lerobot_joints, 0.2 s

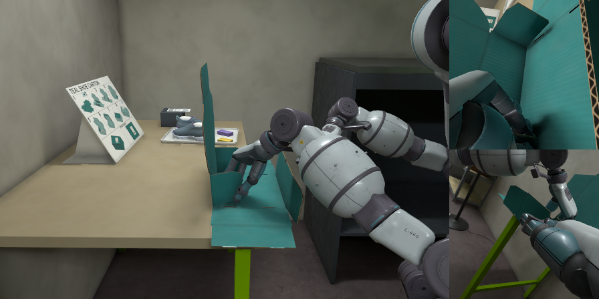R joints 3 13 21 137 68 -82 -50, 410 -221 789, 19 27 -95, 57 75 33, 35, tips 72 128 92, 38 177 120, 6 189 126. L joints 47 19 -34 117 13 -78 -17, 681 29 806, 36 26 -90, -62 78 -3, 0, tips 22 -46 153, 31 -62 153, 7 -66 154. Torso joints 434. Base. Camera 636 969 1217, 7 -95 -29, -100 -8 1
{"right_j1.pos": 3.3, "right_j2.pos": 12.5, "right_j3.pos": 21.3, "right_j4.pos": 136.6, "right_j5.pos": 67.6, "right_j6.pos": -81.9, "right_j7.pos": -50.3, "right_grip.pos": 29, "right_thumb_x.pos": 72.0, "right_thumb_y.pos": 128.0, "right_thumb_z.pos": 91.8, "right_index_x.pos": 37.5, "right_index_y.pos": 177.4, "right_index_z.pos": 119.6, "right_middle_x.pos": 5.9, "right_middle_y.pos": 189.1, "right_middle_z.pos": 126.4, "left_j1.pos": 47.5, "left_j2.pos": 18.9, "left_j3.pos": -34.4, "left_j4.pos": 117.1, "left_j5.pos": 13.4, "left_j6.pos": -77.9, "left_j7.pos": -16.8, "left_grip.pos": 0, "left_thumb_x.pos": 22.5, "left_thumb_y.pos": -46.4, "left_thumb_z.pos": 152.7, "left_index_x.pos": 31.2, "left_index_y.pos": -61.6, "left_index_z.pos": 152.5, "left_middle_x.pos": 7.2, "left_middle_y.pos": -65.7, "left_middle_z.pos": 154.3, "t1.pos": 434.4, "forward.pos": 0.0, "left.pos": 0.0, "turn_left.pos": 0.0}

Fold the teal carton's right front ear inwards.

{"right_j1.pos": 2.0, "right_j2.pos": 12.5, "right_j3.pos": 25.8, "right_j4.pos": 130.2, "right_j5.pos": 80.4, "right_j6.pos": -79.7, "right_j7.pos": -61.1, "right_grip.pos": 29, "right_thumb_x.pos": 72.6, "right_thumb_y.pos": 128.0, "right_thumb_z.pos": 91.8, "right_index_x.pos": 38.2, "right_index_y.pos": 176.9, "right_index_z.pos": 119.4, "right_middle_x.pos": 5.7, "right_middle_y.pos": 189.1, "right_middle_z.pos": 126.6, "left_j1.pos": 47.0, "left_j2.pos": 19.1, "left_j3.pos": -35.1, "left_j4.pos": 115.8, "left_j5.pos": 13.3, "left_j6.pos": -76.9, "left_j7.pos": -17.3, "left_grip.pos": 0, "left_thumb_x.pos": 26.6, "left_thumb_y.pos": -82.3, "left_thumb_z.pos": 136.3, "left_index_x.pos": 28.3, "left_index_y.pos": -43.5, "left_index_z.pos": 143.5, "left_middle_x.pos": 7.1, "left_middle_y.pos": -54.1, "left_middle_z.pos": 147.3, "t1.pos": 433.6, "forward.pos": 0.0, "left.pos": -0.1, "turn_left.pos": 0.0}
